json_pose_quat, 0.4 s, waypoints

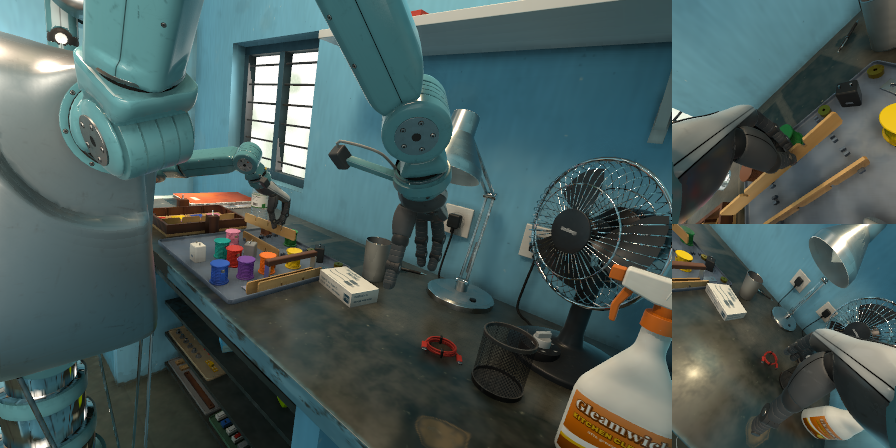R 302 -500 206, 0 0 -100, 100 0 0, 96, tips 15 -12 123, 21 106 124, 4 106 125. L 586 56 84, 0 0 -100, -100 10 0, 0, tips 15 -41 125, 21 -55 125, 4 -55 125. Base. Camera -135 -672 376, 79 56 -25, 60 -79 13
{"right": {"position": [0.302, -0.500, 0.206], "rotation": [0.000, -0.707, -0.707, 0.000], "gripper": 0.096, "thumb": [0.015, -0.012, 0.123], "index": [0.021, 0.106, 0.124], "middle": [0.004, 0.106, 0.125]}, "left": {"position": [0.586, 0.056, 0.084], "rotation": [0.001, -0.672, 0.740, -0.002], "gripper": 0.000, "thumb": [0.015, -0.041, 0.125], "index": [0.021, -0.055, 0.125], "middle": [0.004, -0.055, 0.125]}, "base": [0.000, 0.000, 0.000]}

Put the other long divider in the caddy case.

{"left": {"position": [0.571, 0.122, 0.123], "rotation": [0.006, -0.589, 0.808, -0.005], "thumb": [0.017, -0.061, 0.117], "index": [0.020, -0.043, 0.120], "middle": [0.004, -0.049, 0.122]}}
